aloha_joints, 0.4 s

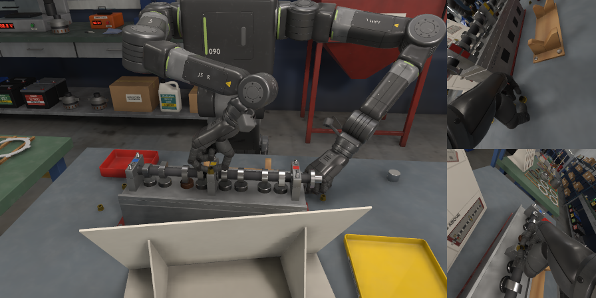R joints 89 -6 -101 65 81 -114 159, 468 7 159, 0 0 -100, 1 -100 0, 2, tips 18 34 106, 19 57 108, 7 44 67, -10 40 59, -21 40 54. L joints 77 76 -121 114 88 -17 -31, 315 279 2, 0 0 -100, -51 86 0, 12, tips 17 -28 106, 17 -66 108, 6 -44 74, -10 -41 66, -21 -39 59. Torso joints 342. Base. Camera 1079 128 582, -86 -13 -50, -13 99 -2
[1.349, 1.325, -2.118, 1.996, 1.529, -0.297, -0.547, 0.12, 0.017, -0.028, 0.106, 0.017, -0.066, 0.108, 0.006, -0.044, 0.074, -0.010, -0.041, 0.066, -0.021, -0.039, 0.059, 1.555, -0.110, -1.765, 1.140, 1.405, -1.991, 2.780, 0.02, 0.018, 0.034, 0.106, 0.019, 0.057, 0.108, 0.007, 0.044, 0.067, -0.010, 0.040, 0.059, -0.021, 0.040, 0.054, 0.342, 0.000, 0.000, 0.000]

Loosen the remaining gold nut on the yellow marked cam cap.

[1.469, 1.428, -1.998, 2.017, 1.752, -0.531, -0.707, 0.12, 0.017, -0.028, 0.107, 0.017, -0.066, 0.108, 0.006, -0.044, 0.074, -0.010, -0.041, 0.066, -0.020, -0.039, 0.059, 1.568, -0.092, -1.781, 1.204, 1.366, -1.961, 2.690, 0.00, 0.020, 0.052, 0.096, 0.022, 0.038, 0.095, 0.007, 0.044, 0.063, -0.010, 0.041, 0.057, -0.021, 0.041, 0.051, 0.342, 0.000, 0.000, 0.000]
